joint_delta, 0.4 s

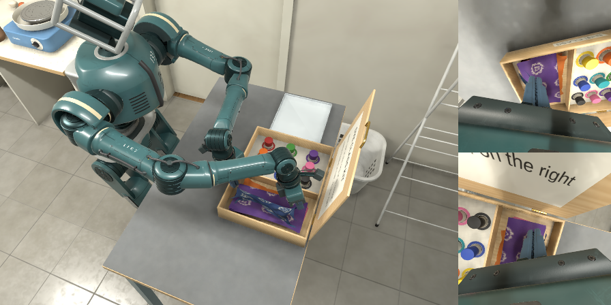R joints 86 11 -94 49 -103 69 -168, 676 -102 127, 34 0 -94, 46 -87 17, 2. L joints 81 -3 -87 79 -110 89 57, 455 -104 129, 19 -1 -98, 42 91 8, 2. Torso joints 423. Base. Camera 722 -656 1091, -27 55 -79, 92 39 -5

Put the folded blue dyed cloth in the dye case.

R471457490455488472507498 L472540477535477473504499 B500500500
